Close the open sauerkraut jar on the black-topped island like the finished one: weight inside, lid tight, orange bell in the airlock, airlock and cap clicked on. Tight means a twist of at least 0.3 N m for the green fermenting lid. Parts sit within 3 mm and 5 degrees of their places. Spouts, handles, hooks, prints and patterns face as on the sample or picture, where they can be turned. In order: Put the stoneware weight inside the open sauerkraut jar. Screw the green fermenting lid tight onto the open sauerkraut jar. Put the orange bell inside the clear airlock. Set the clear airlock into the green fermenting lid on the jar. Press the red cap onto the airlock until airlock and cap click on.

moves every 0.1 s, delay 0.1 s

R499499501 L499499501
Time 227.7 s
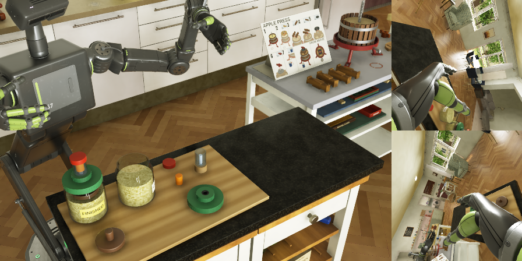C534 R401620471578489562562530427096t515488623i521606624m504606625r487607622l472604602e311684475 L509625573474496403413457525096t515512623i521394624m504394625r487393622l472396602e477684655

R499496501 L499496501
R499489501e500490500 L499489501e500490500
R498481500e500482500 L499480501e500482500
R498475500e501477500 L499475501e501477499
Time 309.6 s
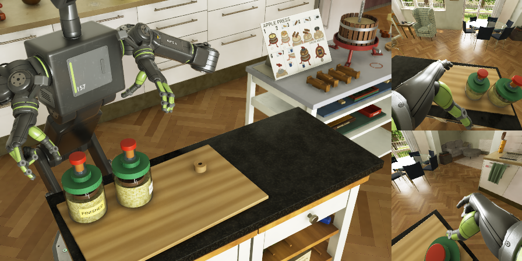C534 R403661456556577469451500413046t515505624i515588625m507543574r490540566l478539560e314637493 L458658520467579449416500554096t515530612i521376612m504377614r487376611l472383592e504658601

L492532468494486502500t500498501i500503501m500502501
L492533467494486502500t500499500i500501500m500500501e480517475
L492529470495487502500t500496502i500503503m500504503r500505504l500503503e480514477
L493523475496490502500t500496503m500504504e482512481
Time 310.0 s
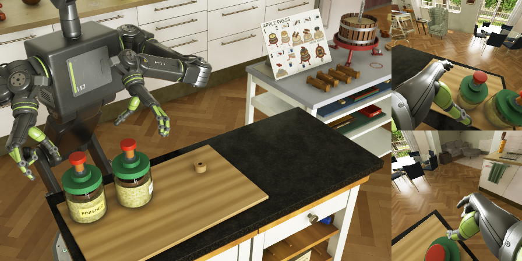C534 R403661456556577469451500413046t515505624i515588625m507543574r490540566l478539560e314637493 L455672505476574437407501536096t515527614i521380614m504379616r487377611l472383592e497666591

L495518480497494501500t500496503i501504503m500504503r500505503
L496514484498497500500
L496511485499498500500i500501501
L496510485t500496502i500504502m500503501
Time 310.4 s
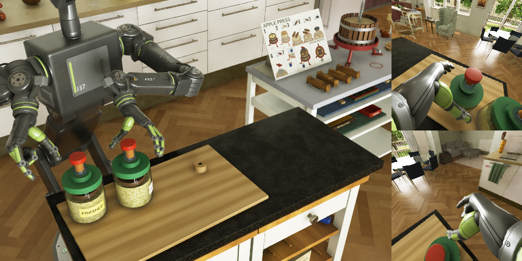C534 R403662456556577469451500413046t515505624i515588625m507543574r490540566l478539560e314637493 L452681495482571432404501526096t515523617i521383617m504383619r487383615l472386595e490671584

L496508487t501500500i500501501m500501500
L497506490t500501500
L498504494
Lm500499500
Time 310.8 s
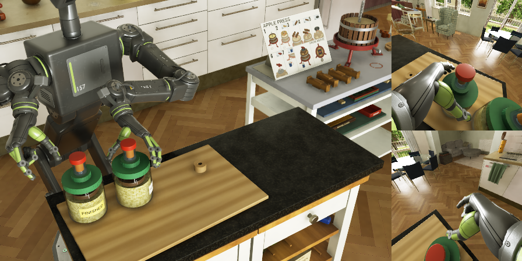C534 R403661456556577469451500413046t515505624i515588625m507543574r490540566l478539560e314637493 L451685489483571432403501525096t515522618i521384618m504384620r487383615l472386595e486672581

hold
Lt500495502i500506503m500505503r500504503l500505504
Lt500491504
Lt500495502i500505503m500505503r500504503l500505503
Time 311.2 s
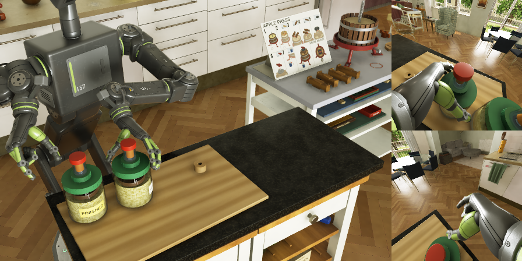C534 R403661456556577469451500413046t515505624i515588625m507543574r490540566l478539560e314637493 L450686488483571431403501525096t515522618i521385619m504385620r487384616l472387596e486673581

Lt500498501i500503502m500505503r500505503l500508506
Lt500497502i500504503m500505503r500505503l500506504
Li500505503m500505502r500505502
Lt500496502i500505502m500505501r500505501
